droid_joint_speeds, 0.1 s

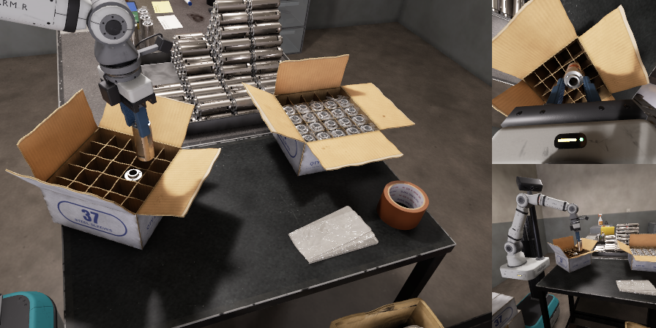R joints -96 22 87 2 65 161, -9 566 1006, -4 9 -99, 91 41 0, 36. Torso joints 390. Camera 659 524 1498, -68 29 -67, 33 94 6

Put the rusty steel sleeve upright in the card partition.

[-0.01, -0.02, 0.04, 0.00, -0.02, 0.01, 0.76, 0.000]
